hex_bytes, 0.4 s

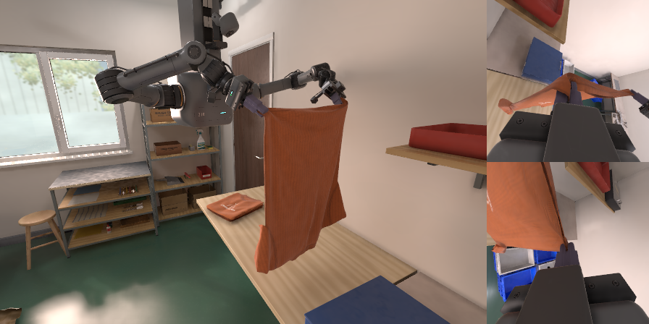R 57 48 729, 72 56 -41, 34 -80 -49, 3. L 388 47 974, 0 53 -85, -80 -51 -32, 7. Base. Camera 1587, 0 27 96, 100 2 0

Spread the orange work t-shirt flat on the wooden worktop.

8818369B97BB783859FFF95C65797987D86B805FFF800800800
